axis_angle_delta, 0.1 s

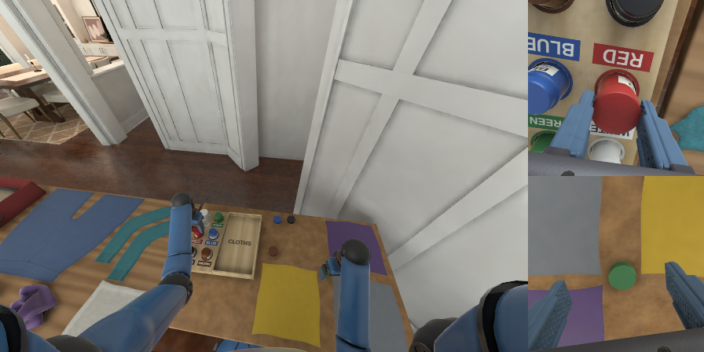R 335 -286 118, 0 0 -100, 0 100 0, 94. L 574 312 80, 0 0 -100, 17 98 0, 43. Base. Camera 128 -5 875, 71 -2 -70, -4 -100 0

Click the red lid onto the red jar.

right position: 0.2 0.1 0.0; rotation: -0.38 0.93 0.01 0.2
left position: 0.1 0.0 -1.3; rotation: -0.84 0.53 -0.06 0.2; gripper: 3.3
base: 0.0 0.0 0.0
